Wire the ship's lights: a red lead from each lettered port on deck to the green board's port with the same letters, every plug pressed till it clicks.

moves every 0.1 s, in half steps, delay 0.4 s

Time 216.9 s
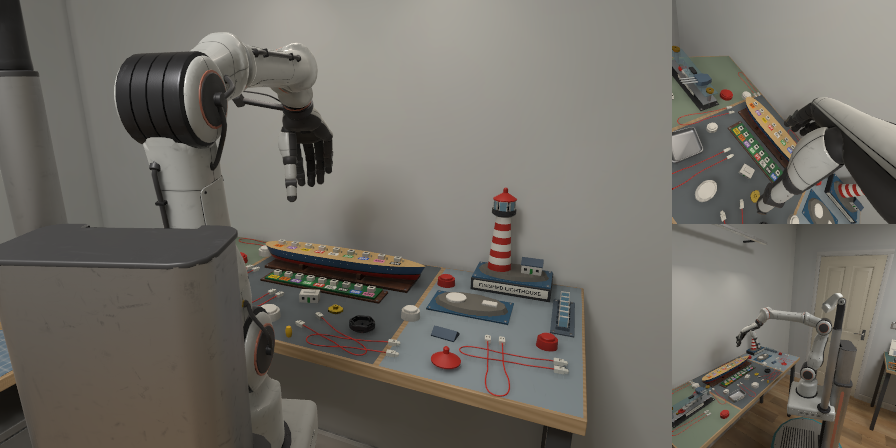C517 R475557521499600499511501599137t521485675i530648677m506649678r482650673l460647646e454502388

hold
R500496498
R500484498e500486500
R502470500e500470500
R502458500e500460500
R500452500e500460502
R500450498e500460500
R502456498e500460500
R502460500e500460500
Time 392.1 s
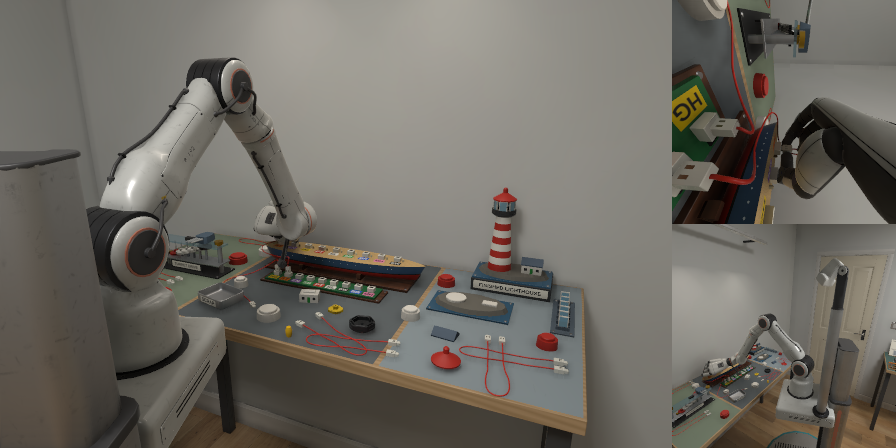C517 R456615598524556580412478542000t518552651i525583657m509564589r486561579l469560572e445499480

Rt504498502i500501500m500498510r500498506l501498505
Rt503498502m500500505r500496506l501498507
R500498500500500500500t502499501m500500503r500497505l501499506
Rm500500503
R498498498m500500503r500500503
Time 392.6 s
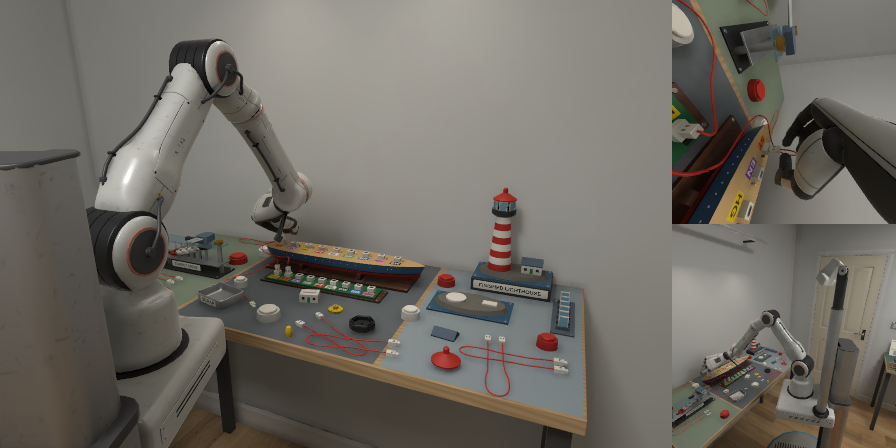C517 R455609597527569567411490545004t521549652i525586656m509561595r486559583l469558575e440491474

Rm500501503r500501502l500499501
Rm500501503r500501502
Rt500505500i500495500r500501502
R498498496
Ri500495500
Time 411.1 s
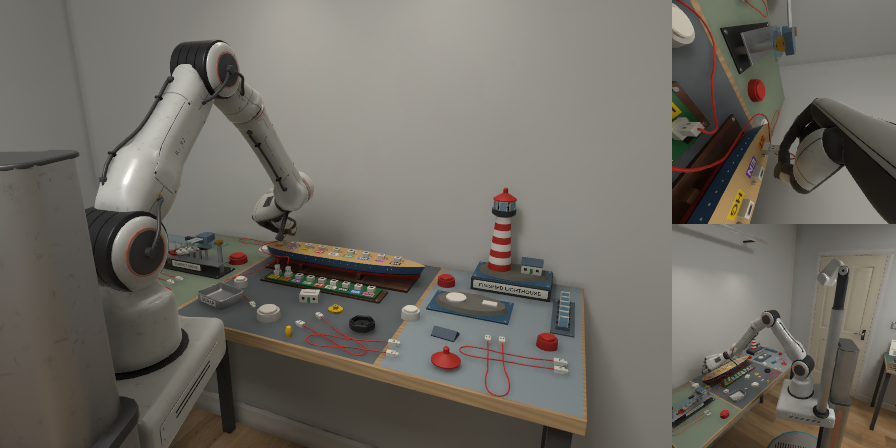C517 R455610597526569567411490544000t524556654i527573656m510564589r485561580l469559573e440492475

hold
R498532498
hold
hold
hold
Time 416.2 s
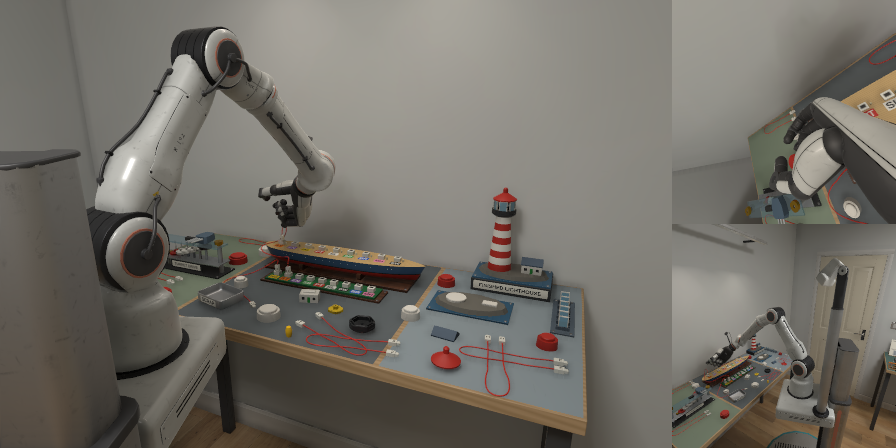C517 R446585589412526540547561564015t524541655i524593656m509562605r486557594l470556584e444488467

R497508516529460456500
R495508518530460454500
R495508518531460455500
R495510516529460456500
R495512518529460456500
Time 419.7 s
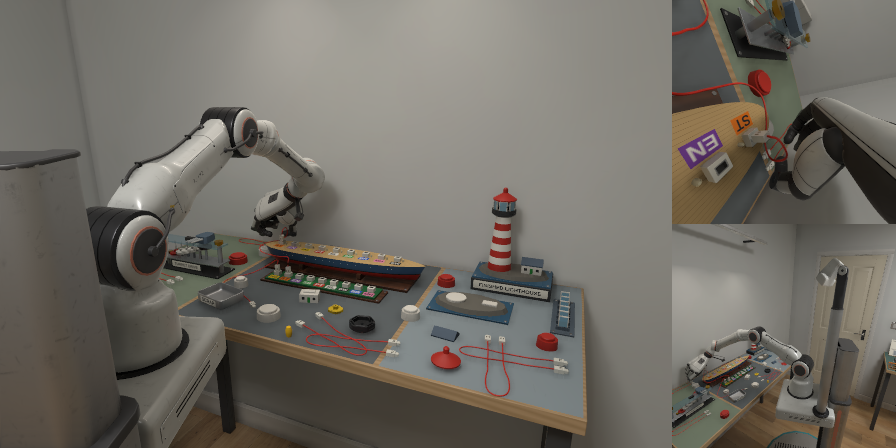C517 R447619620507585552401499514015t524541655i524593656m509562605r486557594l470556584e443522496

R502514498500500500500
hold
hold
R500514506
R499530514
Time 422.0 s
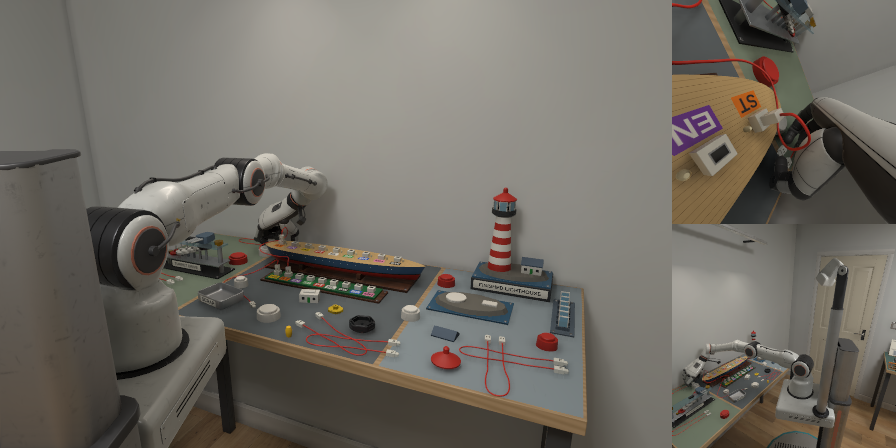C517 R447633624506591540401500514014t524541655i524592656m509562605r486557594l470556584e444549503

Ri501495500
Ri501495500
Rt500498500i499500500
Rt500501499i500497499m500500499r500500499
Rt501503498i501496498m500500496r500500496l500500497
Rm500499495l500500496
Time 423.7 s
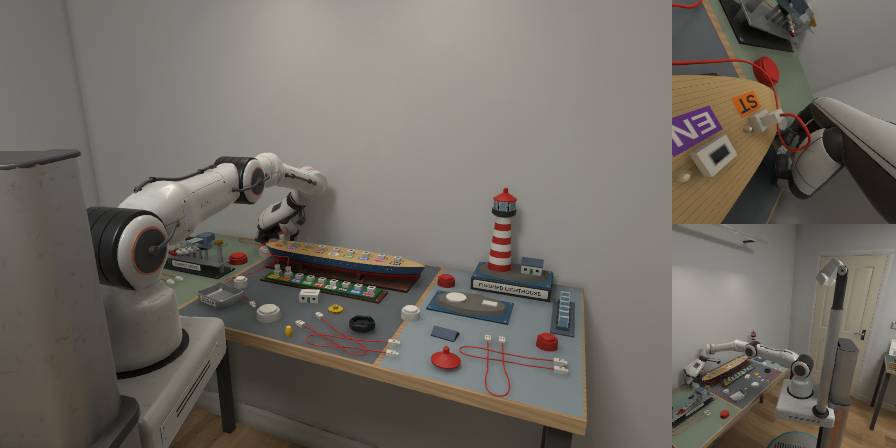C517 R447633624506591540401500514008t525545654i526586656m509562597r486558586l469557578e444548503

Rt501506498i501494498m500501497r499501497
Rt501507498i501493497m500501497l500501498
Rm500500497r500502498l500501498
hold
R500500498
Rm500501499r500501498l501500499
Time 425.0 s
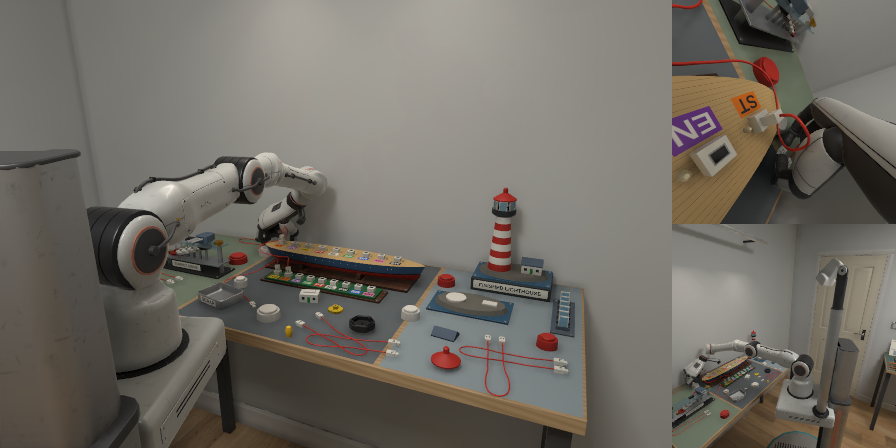C517 R448633624506591540401500514008t525546654i525585656m509564589r486561579l469559572e444548503

Rt500501500i500499500
Rt499502502i500497502m499498516r500496514l501496512
Rt499504501
Rt500504501i501496501
Rt500505500i500495500
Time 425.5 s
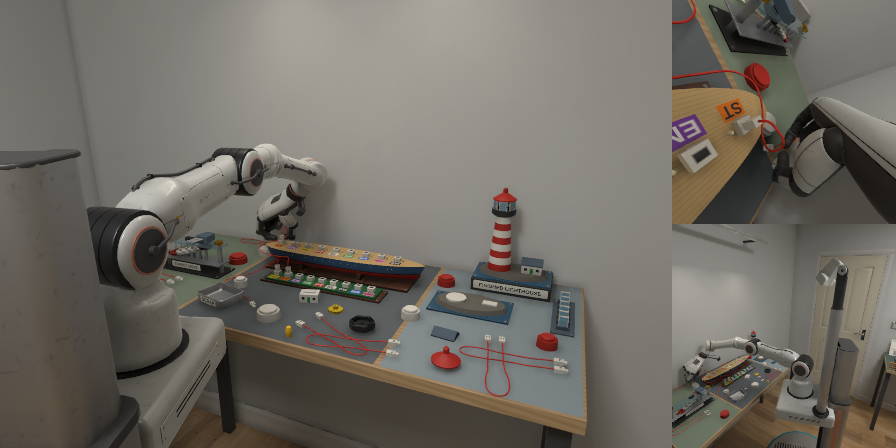C517 R448625624506591540401500514001t525550653i526581655m509564590r486561580l469559572e444544502

Rt500504500
Rt500504500i500498500
R498496498t501501499i501496498
R498496500t501501499m500500497r500500497l500501497
Rt500501499m500500495r500500496l501501496
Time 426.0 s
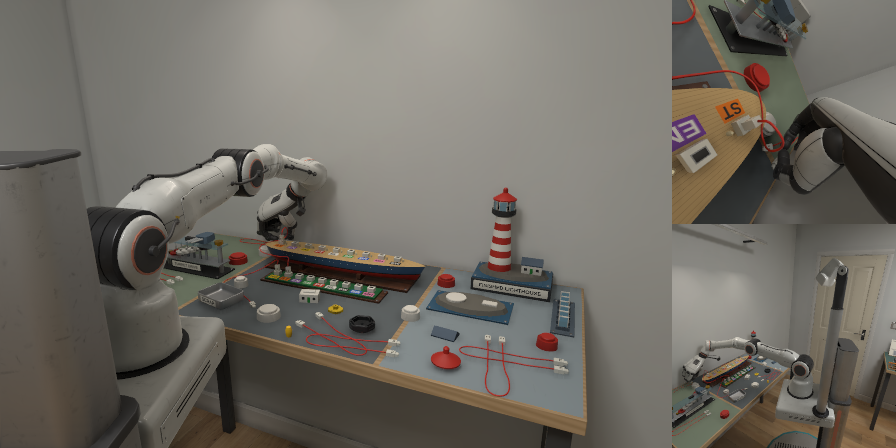C517 R448626624506591540401500514000t524556655i527576657m509562605r486557593l470555584e444544503

Rt500502499r500500496
Rm500500496r500501496l500501497
hold
R498484496t500501499i500499499r500501499l500500499
R496462494502500500500t500497500i499504500m500500503r500500503l500499502
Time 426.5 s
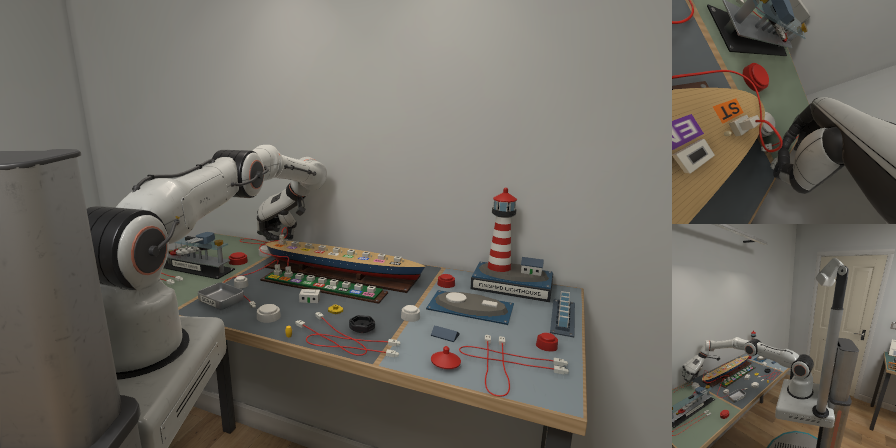C517 R447626624506591540401500514000t525557655i527574657m509562602r486557591l470556582e444545503

R491442489496506498500t500493500i499509500l501498504
R483432483484518499500t500492500i499510500m500500503r500500503l501498504
R474440480474532498500m500500503r500500503l500500503
R470464478466546497500t500498500m500500503r500500503
R470482480464554497500m500500503r500499502l500501501
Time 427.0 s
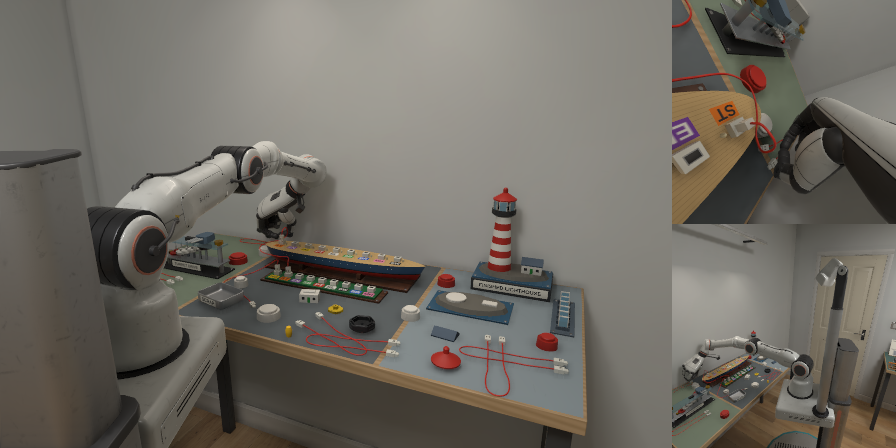C517 R447622624506591541401500514000t524556654i527575657m509562599r486558588l469556579e444541502

R473490484468560496500
R477492486474560496500
R475494488476562496500
R475496490480564496500
R477498494486564495500
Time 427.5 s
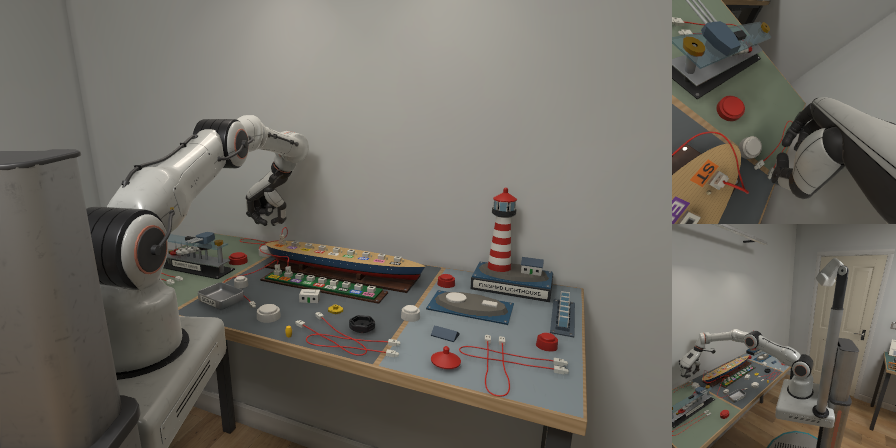C517 R441611618516598512412509546004t524548654i526585657m509562605r486557593l469556584e436528501

R480500496490564495500
R480502498494564494500
R480502502498564494500
R478502504502564496500
R479504508506562496500
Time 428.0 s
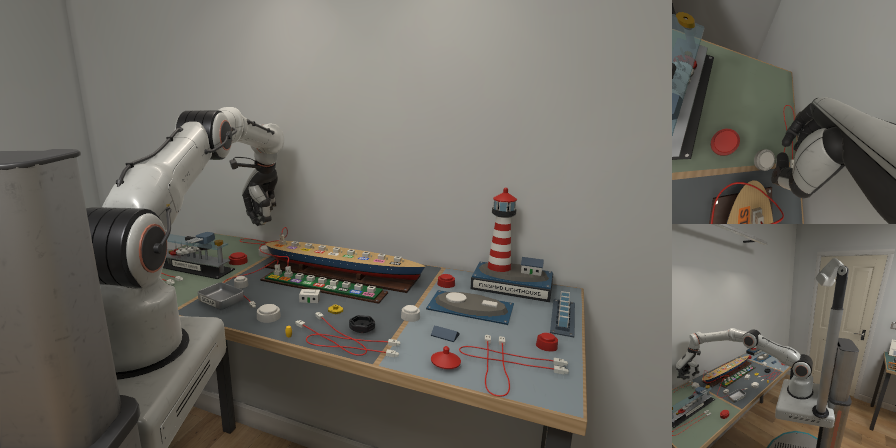C517 R435610614517596479452526584004t524548654i526586657m509562605r486557594l470556584e428523501

R481504510510560497500
R481506514514560497500
R479508516518558497500
R477510520520554500500
R480512522522552502500
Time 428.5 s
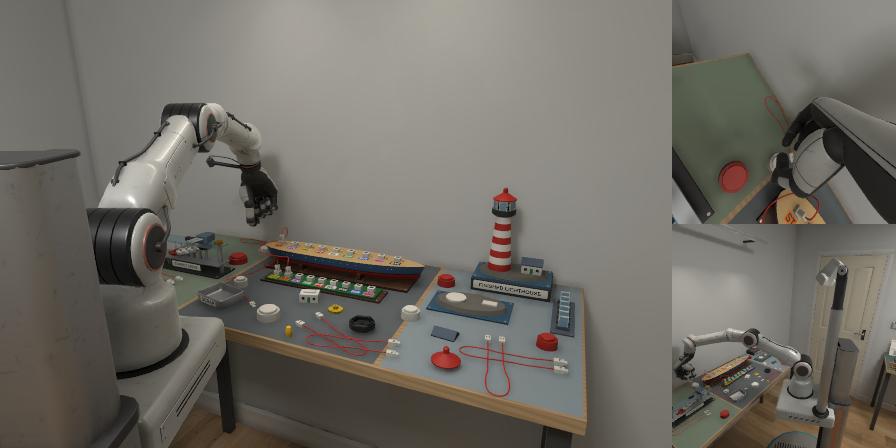C517 R429611615503595470511529595004t524548654i526586657m509562605r486557594l470556584e421519500

R480514526526552502500
R478518528528550504500
R476520532533546506500
R477524536535544509500
R477528536533540511500
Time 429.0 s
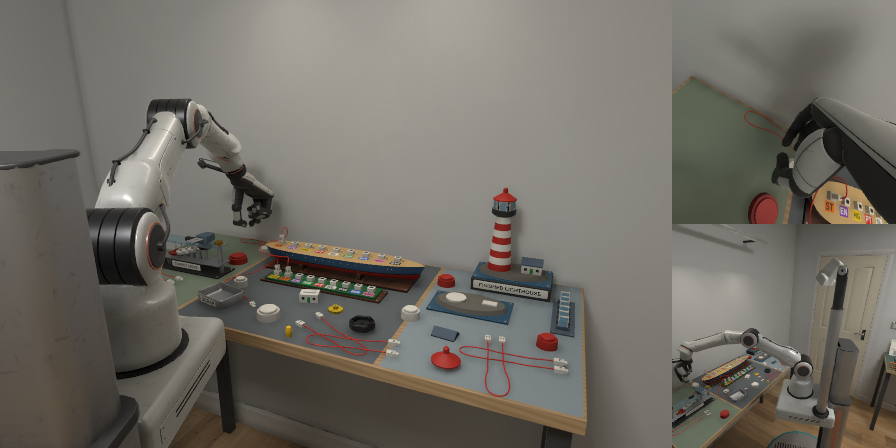C517 R423614621491599488560515579004t524548654i526586657m509562605r486557594l470556584e414517499

R481532536529534510500
R484532531523522508500
R490532523514512505500
R495524512
hold
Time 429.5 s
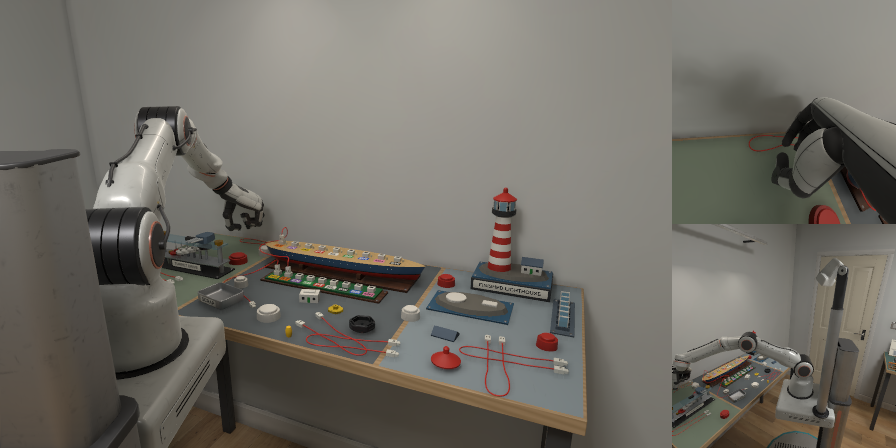C517 R416620633486597522588502548004t524548654i526586657m509562605r486557594l470556584e407522501

R502498498502500500500
hold
hold
R500500498
R500512502
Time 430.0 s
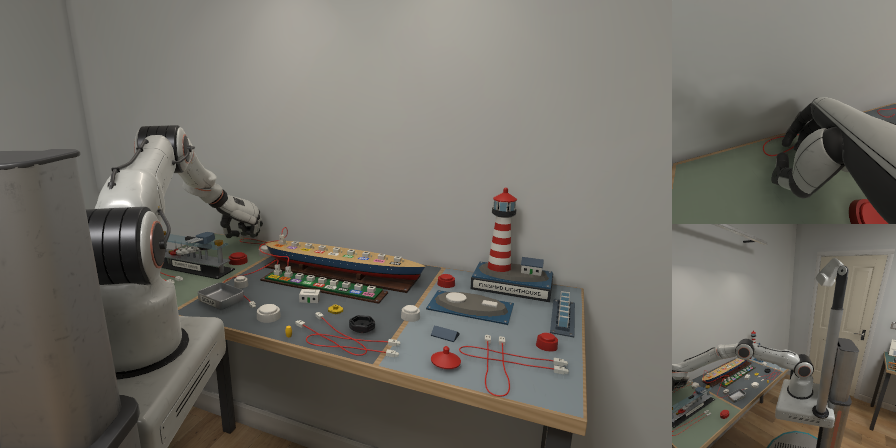C517 R413627639486593534593500538004t524548654i526586657m509562605r486557594l470556584e405531504

R498524506
R498528506
R498524504
R500516502
R500508500
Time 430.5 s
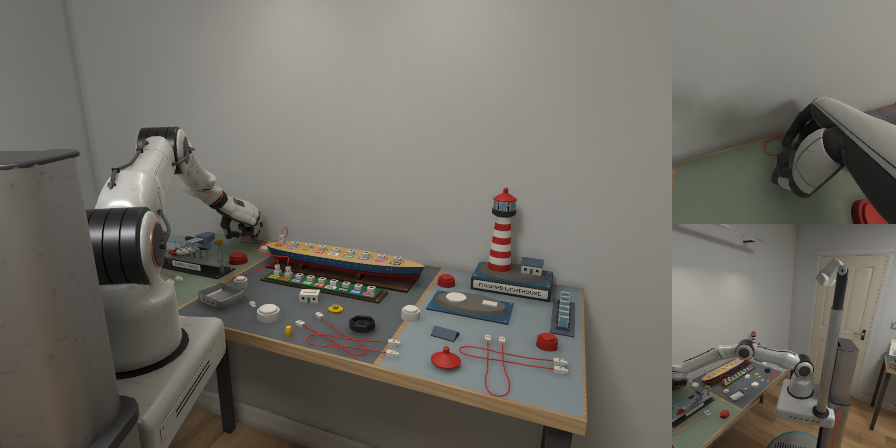C517 R413629640486593535593500538004t524548654i526586657m509562605r486557594l470556584e405532504

hold
R502500498
hold
R502500498
Ri499499500
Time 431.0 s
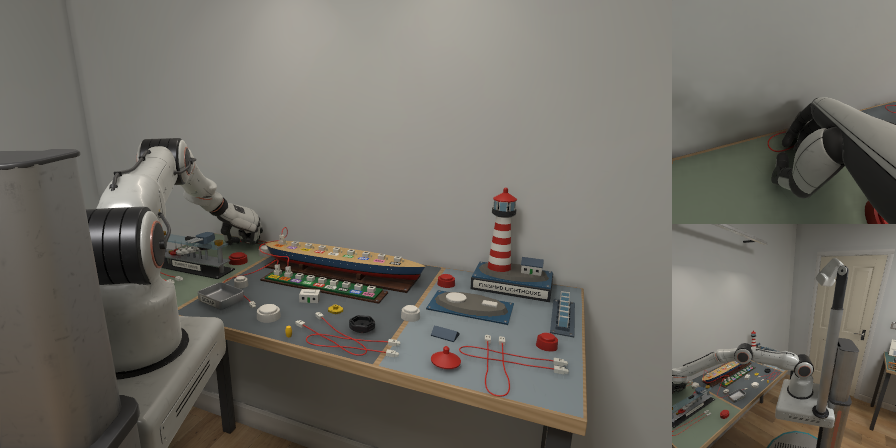C517 R413634641486593535593500538004t524549654i526585657m509562605r486557594l470556584e404538506

R502504498
R502506498t500500501
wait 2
Rt500504501i501495500
hold
Ri501495500
R502506498t499503500i500495500
Ri500495500
Rt499503500i500495500
Rt499503501i500495500
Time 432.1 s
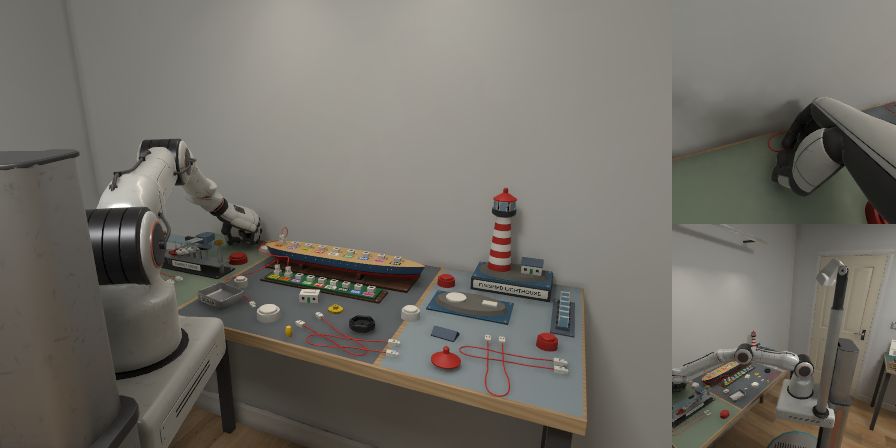C517 R413634641486593535592500538000t525552654i526581657m509562605r486557594l470556584e404538506

Rt499503501i501495500
Rt499503500i501496499
Rt499504500
hold
Rt499504500i500497499
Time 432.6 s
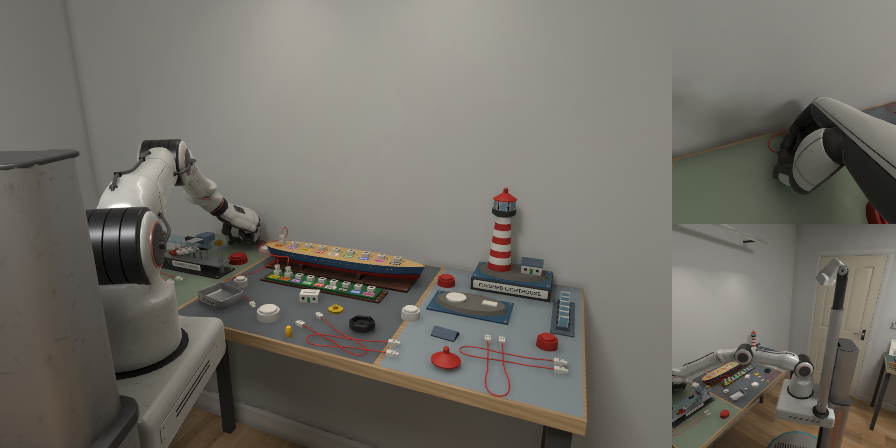C517 R413634641486593535593500538000t525555654i526575657m509562605r486557594l470556584e404539506

Rt499504500
Rt499504500
Rt499504500
hold
Rt499505500
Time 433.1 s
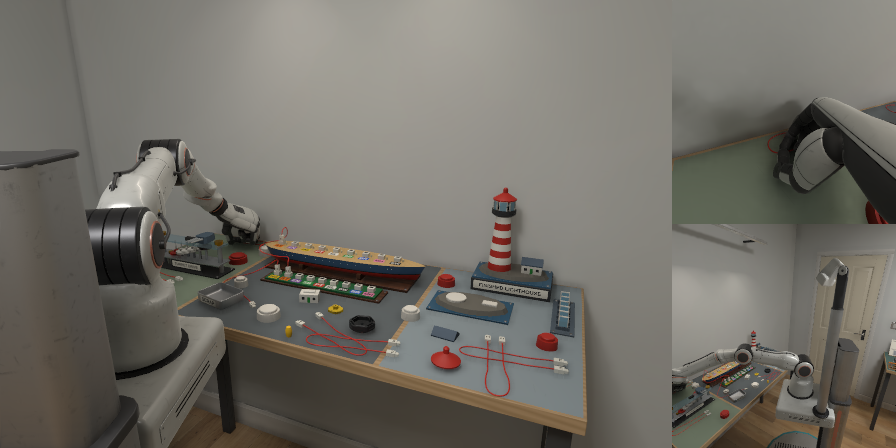C517 R412634641486593535592500538000t525556655i527573657m509562605r486557594l470556584e404539506

hold
hold
Rt499505499i500498498
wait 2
Ri500499499
hold
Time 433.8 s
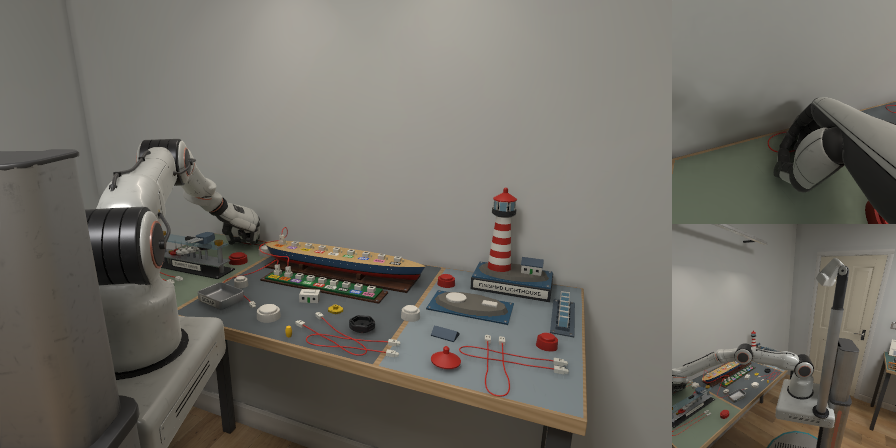C517 R412634641486593535592500538000t525558655i526574658m509562605r486557594l470556584e404538506

hold
Rt500504497i501495497
Rt502513492i503486491m500500496r500501497l501500497
Rt503522486i505478485m500499495r500500496
Rt504526484i506475483m500500495r500500496l501501496
Ri505476483m500500495r500500496l501501496
Rm500500496r499500496
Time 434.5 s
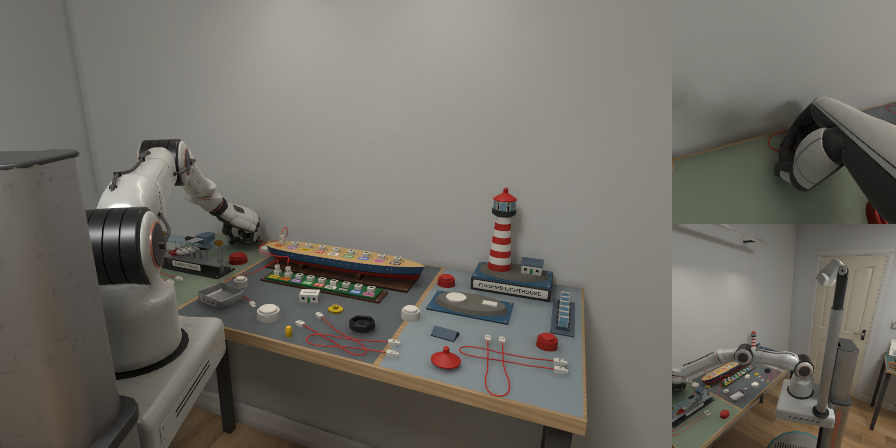C517 R412634641486593535592500538000t525559654i526575657m509562605r486557593l470556584e404539506

Rt504524485m500500496r499501496l500501497
Rm500500496r500501496l500501497
R504500496m500500496r500501496l500501497
R504490496m500500496r500501496l500501497
R502474498m500501496l500501497
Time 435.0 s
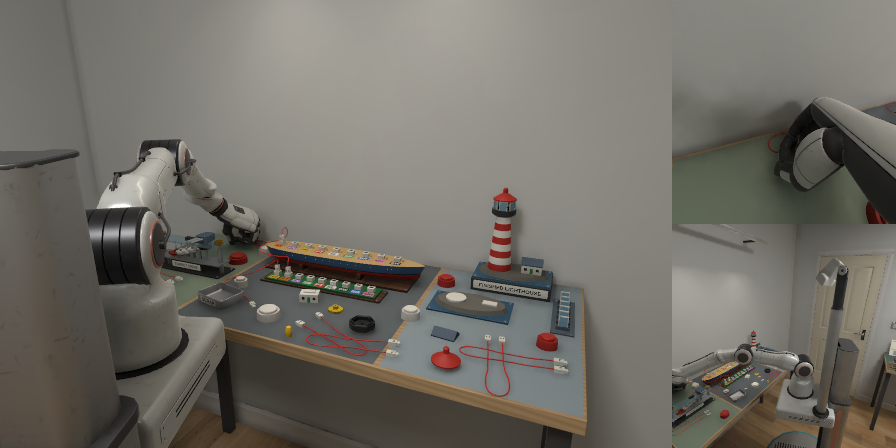C517 R413634641486593535593500538000t525560653i527574656m509562597r486557587l470557578e404539506

R502456498t503523487i505478485r499502498
R502450496t503519490i504481488m500501497r499502498l500501498
R502452498t502515493i503485491m500501497r500501497l500501497
R502466498t501511495i502488494m500501497r500502497l500501498
R500482498i502488493m500501499r500502499
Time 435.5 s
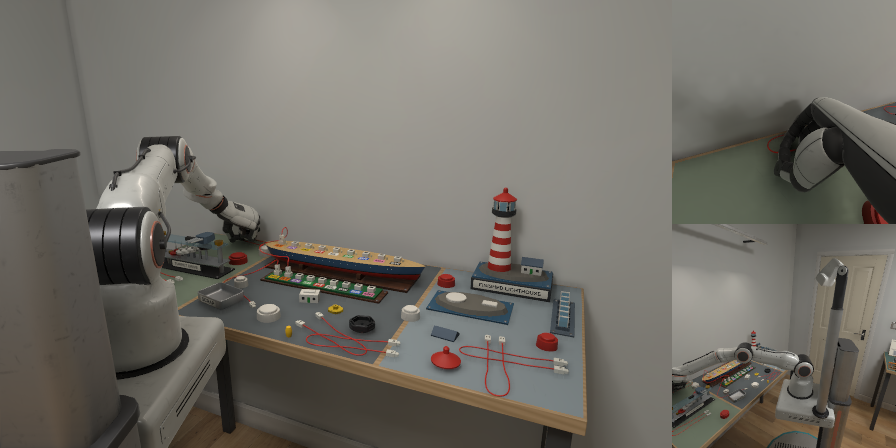C517 R413631641486593535593500538000t525560653i527574656m509563590r486558581l469559573e404537506

Rt502514492i503486491m500500501l500500501
Rt503517491i504483489
Rt503519489i504481487r499500501l501499501
Rt504521488i505479486m500500501
Rt504521487r500500501l501499501
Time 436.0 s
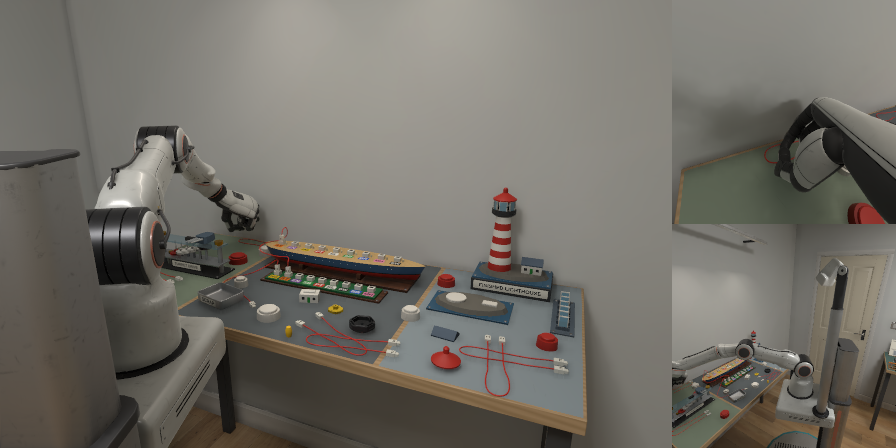C517 R413623641486593535593500538000t524560654i526574657m509564587r486561578l468560570e405531504

Rt504523486i505478484
Rt503518489i504482487m500501497r500501497l500501498
Rt503514491i504485490r500501498
R502508498t502511493i503489492m500500499r500500499l500500499
R502522498t501500497i502499497m500498507r500499505l501497505
R502532498t499490500i499510500m499497514r500496511l501496510
R502530498t498486502i496513502m500496513r500497509
R502522498t499490502i498510502m500499511r500499504
R502518498t500496501i499503500m500501507r500500503l501500502
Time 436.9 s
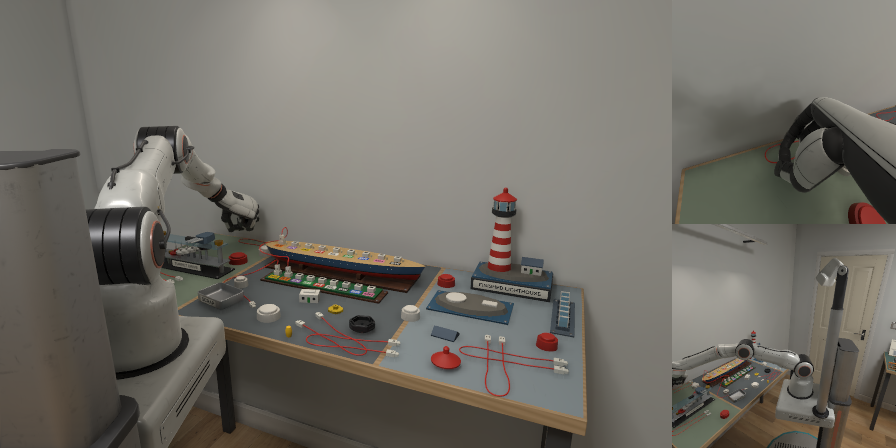C517 R413623641486593535593500538000t525560653i528574656m509565586r486562578l468560570e405532504

R502518498i499500500l501500502
R502516498t500501500i499499500r500500503l501500502
R502510498t500502500r500500503l501500502
Rl501500502
R500498498r500499502l501500502
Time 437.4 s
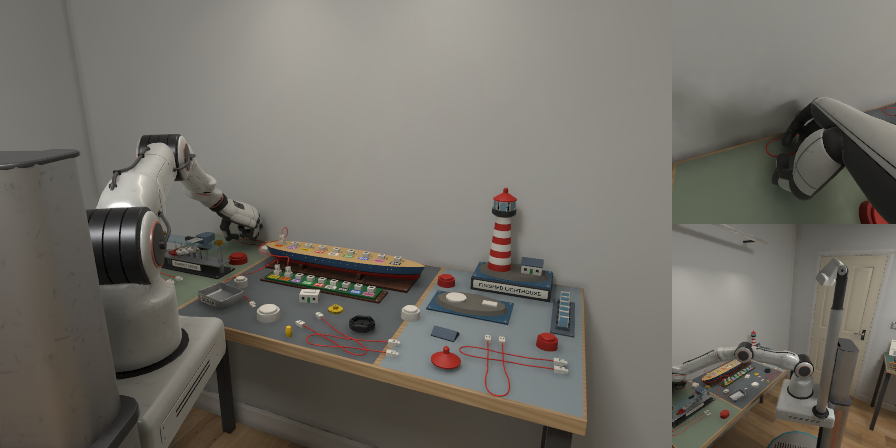C517 R413631641486593535592500538006t524547654i526586657m509561604r486558588l469556580e404536505

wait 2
R502500498
R502504498t501501501
R502504498
R502506496t501505498i501495497m500500498r500500499l500500499
Rt501512495i502488494m500499495r500500496l500500496
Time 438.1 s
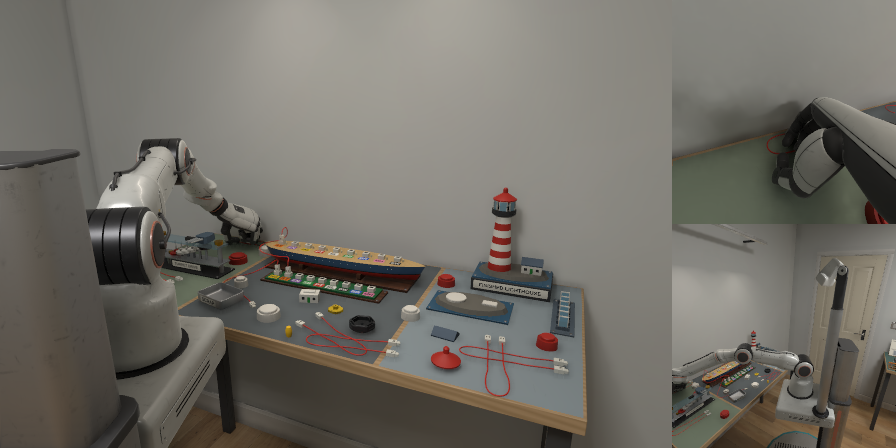C517 R413634641486593535593500538004t524549654i526586657m509562606r486557593l470556584e404538506

R502506498t502516493i503484492l501500496
Rt501511495i502489495m500500495r500500496l501501496
Rt498490505i498508505m500500503r500500503l500500503
Rt498493504i498506505m500501505r500500505l500499505
Rt499499504i499500504
Ri500497502
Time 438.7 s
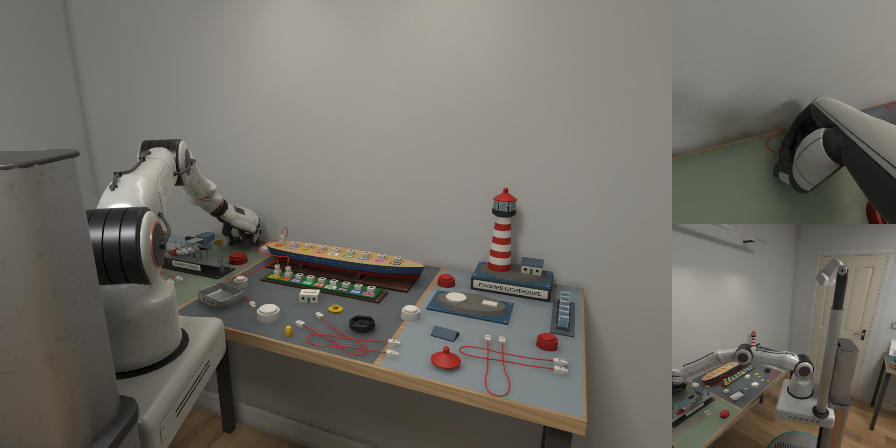C517 R413635641486593535593500538000t526559650i527576652m509561601r486557590l470556581e404539506

Rt499503502i500496501
Rt499503501i500495500
Rt499503501
Rt500503500i501495499
Rt500504500i501495499
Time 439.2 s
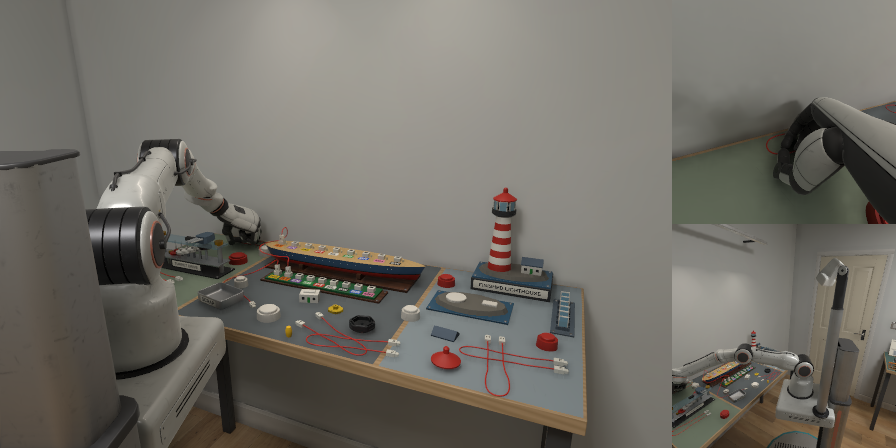C517 R413634641486593535593500538000t525556654i526578657m509562605r486557594l470555585e404538506

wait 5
Rt500500499i500498499
Rt501510494i502489493m500500498r500500497l500501498
Rt503519489i504480487m500500495r500500496l501500496
Rt504525485i506476482r500500496l501501496
Ri505477483m500500495r500500496l501501496
Rm500500496r500500496l501501496
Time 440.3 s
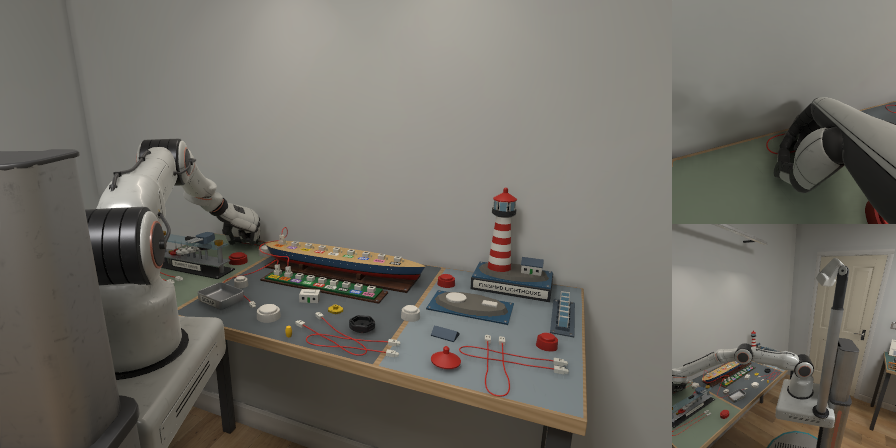C517 R413634641486593535593500538000t525557654i527574657m509562605r486557594l470555585e404538506

Rm500500496r499500496
Rm500500496r499501496l500501497
Rm500500496r500501496l500501497
R502502496m500500496r500501496l500501497
R502498496m500501496r500501497l500501497
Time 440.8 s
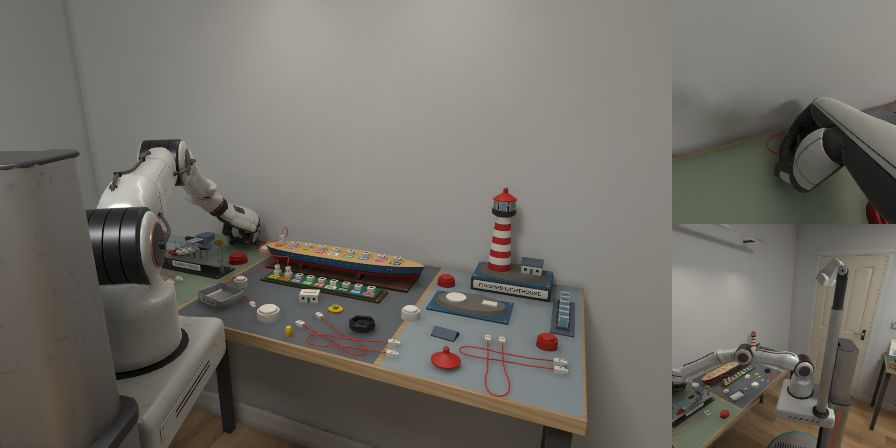C517 R413634641486593535593500538000t525559653i527573656m509562597r487557587l471557578e404539506

R502494498r499502498
R502488498m500502498r499502498l500501498
R502484498t503522488i504478485
R502482498t503518490i504482488m500501497r500502498l500501498
R502486496t502514493i503486491m500501497r500502497l500501498
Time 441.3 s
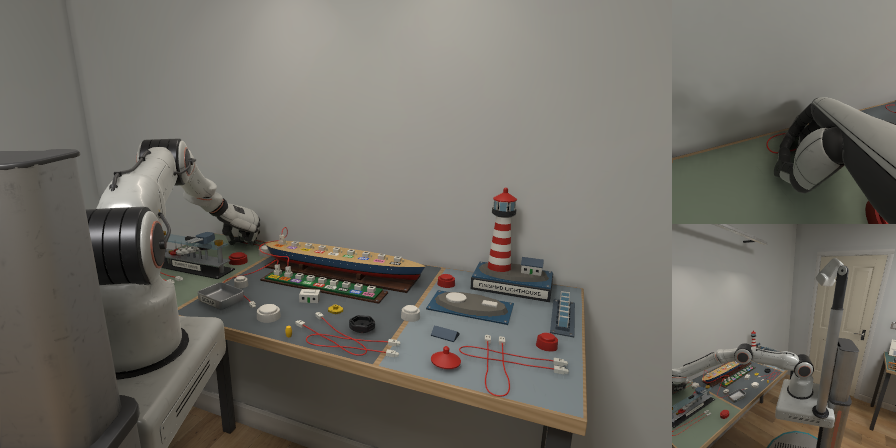C517 R413634641486593535593500538000t525559653i527573656m510563591r486558581l469558573e404538506

Rt501511495i502489493
Rm500500501r499501499l501500500
Rr499501501
Rt502514493i503485491m500499502l501499502
R502504498t503517491i504482489r500500501
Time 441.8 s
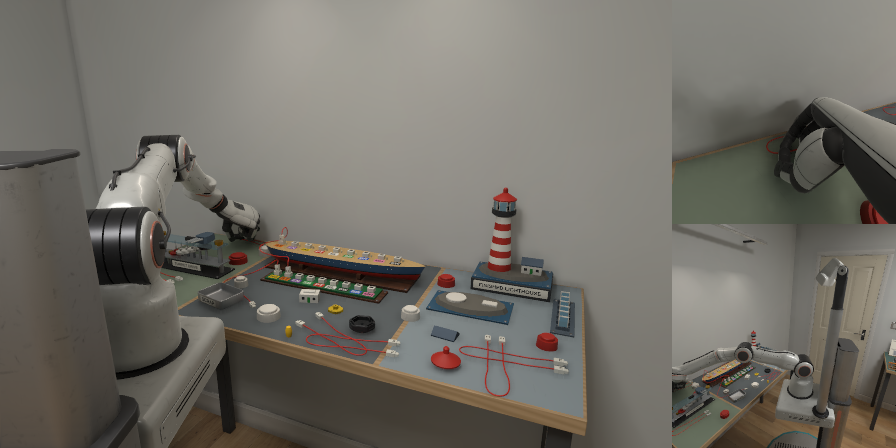C517 R413631641486593535593500538000t525559653i527573656m510565587r486561578l468560571e404536505

R502512498t503519489i504481487
R502516498t504522487i505479485
R502514498t504524486i505477484
R498510496t504521487i505479485m500501498r500501498l500501499
R493504492500498500500t504523486i505477483l500501498
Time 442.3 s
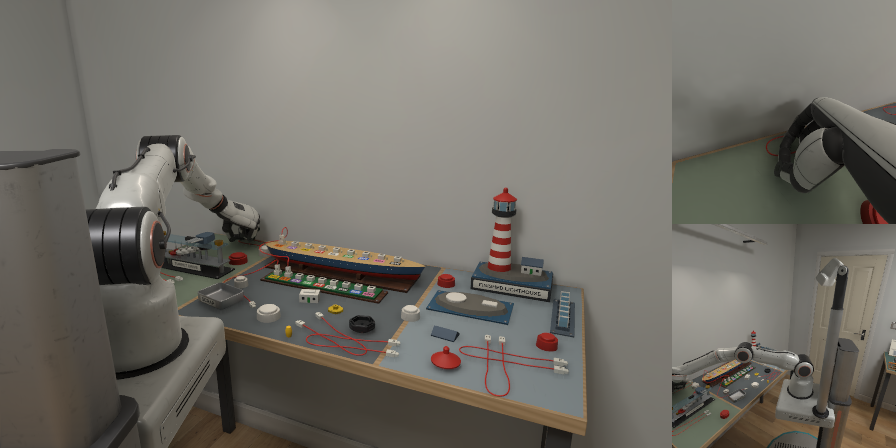C517 R413632641486593535593500538000t524559653i527573656m510564589r485561579l469559572e404536505

R485504491m500500499l500500499
R479504488500496500500i505476484m500499501r499500500l501499501
R473504486500494500500r500500501
R469504486500494500500r500500501
R463504489500494500500
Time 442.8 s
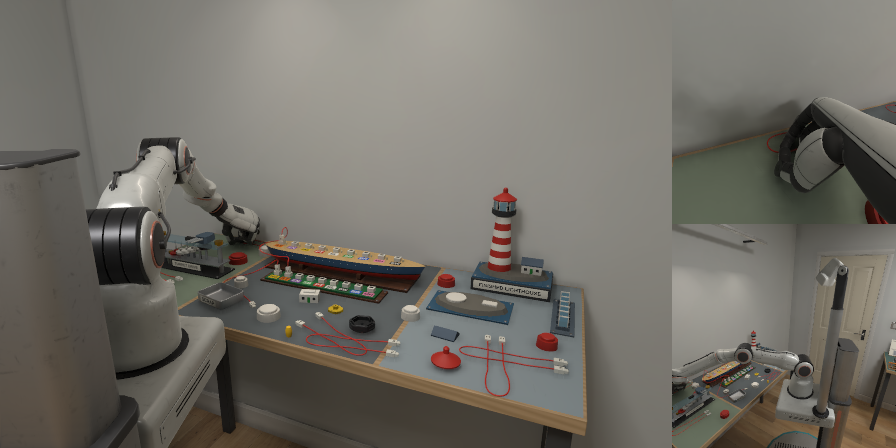C517 R412634641486593535592500539000t524559653i527573656m510565587r486562578l468560571e404538506

R457504489500492500500m500500501
R455504491498490500500
R453504494498490502500
R452504496500492502500
R454504496500492500500
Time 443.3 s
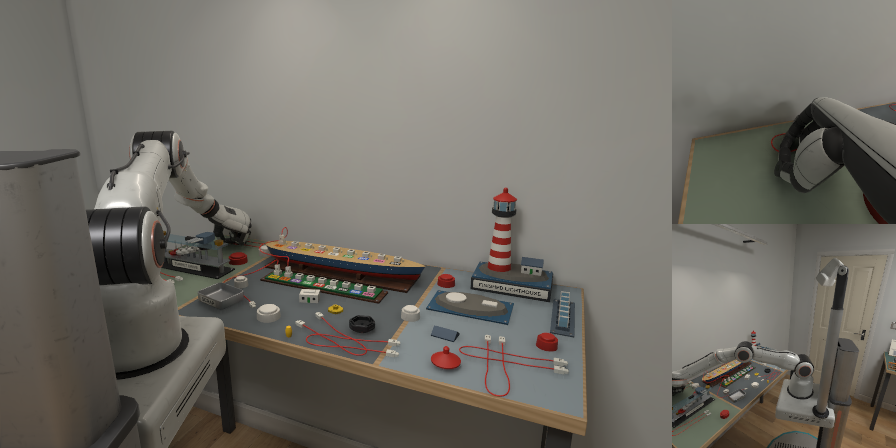C517 R404634638484593534590499543000t524559653i527573656m510564588r486562579l469559572e402534505

R454504498500492500500
R454504498500490500500
R454504498500490500500
R454504500500492500500
R456504499500492500500
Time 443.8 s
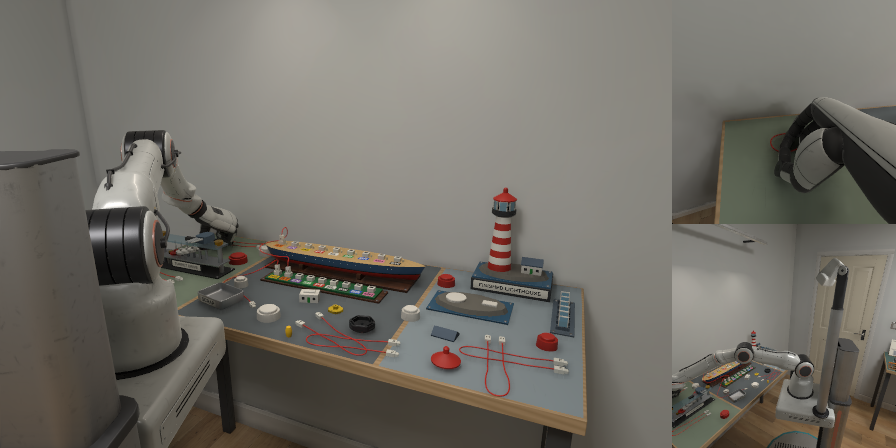C517 R392634638481593533586500550000t524559653i527573656m510564589r486562579l469559572e397534504

R462504499500492500500
R472504498500494502500
R478504500500496502500
R486504497
hold
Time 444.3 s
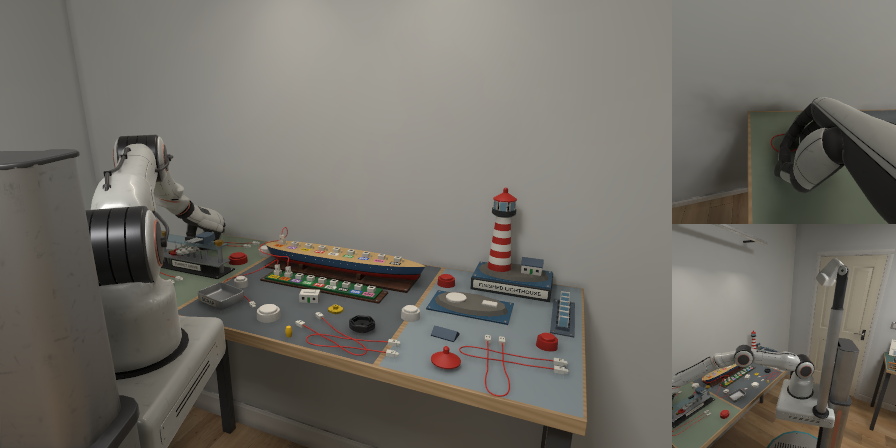C517 R380634638479593531582499557000t524559653i527573656m510564589r486562579l469559572e393536503

R498504496
hold
hold
R500498496t503520489i504480487m500500502r500499501l501499502
R500492496t502507495i502493494m500497505r500497506l501499504
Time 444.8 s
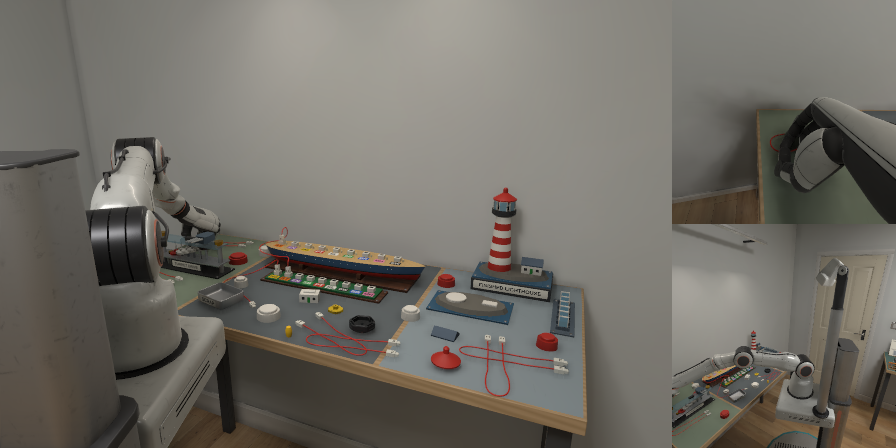C517 R376634639478593531581500559000t524559653i527573656m510564589r486562579l469559572e392537503

R500478496t500494500i499507499m499496510r500497511l501499507
R504460498t500490502i498511501m499500509r500497511l501498507
R518448495498494500500i498510502m499500509
R533448491492486499500m500500503r500500503l500499502
R545456490488478499500t500498500m500500503r500500502l500500502
R553468490486468497500m500501503l500500502
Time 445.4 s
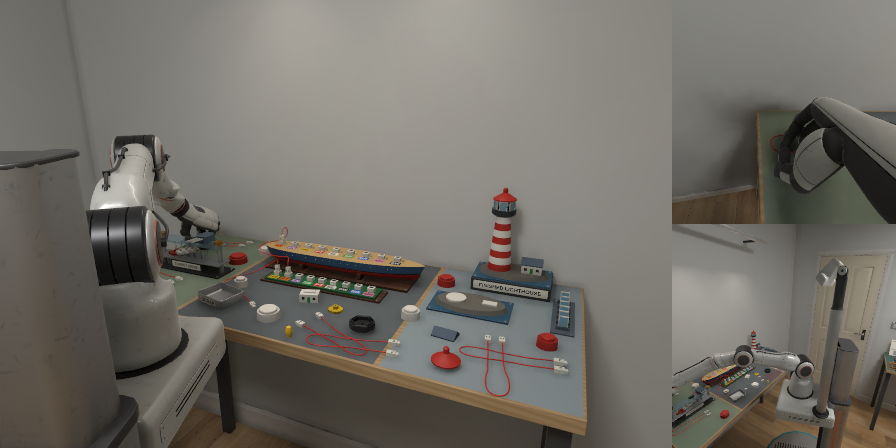C517 R376632639478593531581500559000t525557652i527577655m509560597r486558588l469558578e392536503

R557482490486464497500l500500502
R555486490488464497500l501500502
R553492490492462497500
R553494490496462498500l501499501
R555496490500464496500
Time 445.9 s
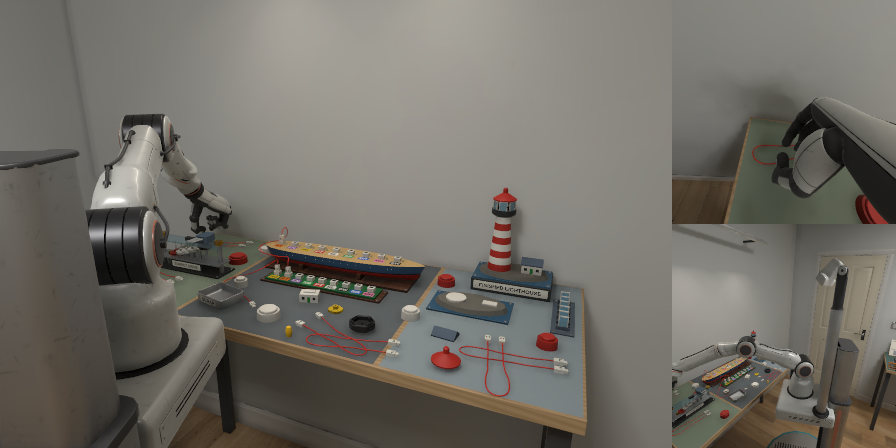C517 R386621636475595517568504574004t524549654i526585657m509562604r486557594l469556582e399525501

R553500488502464496500
R551504486504464494500
R551508488506466494500
R549512488506470494500
R545516488506476494500
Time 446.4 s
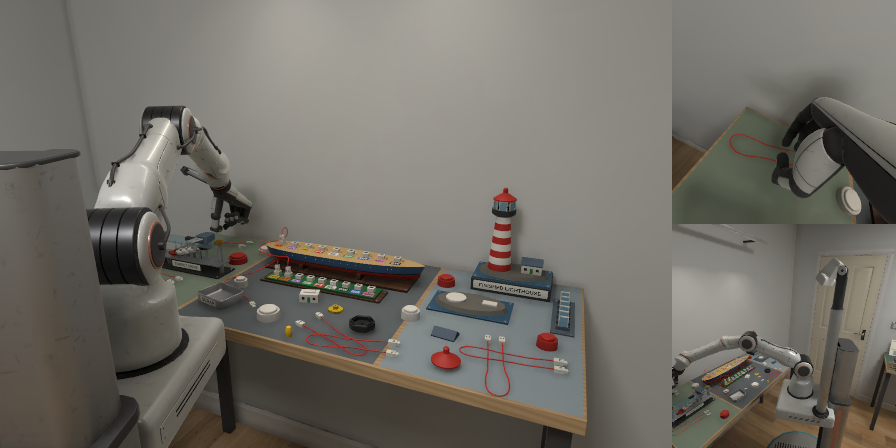C517 R400620633476597503538507592004t524549654i526585657m509562605r486557594l470555584e411521501

R537522489506482494500
R527524492504490496500
R517520493
hold
R500498498500500500500
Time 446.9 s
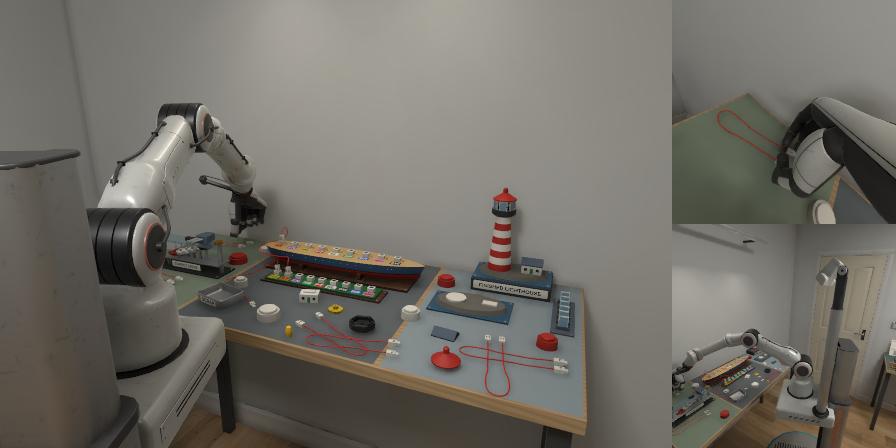C517 R413624630482598502511500599004t524549654i526585657m509562605r486557594l470555584e420520500

hold
hold
R500508496
R496520496
R494528496
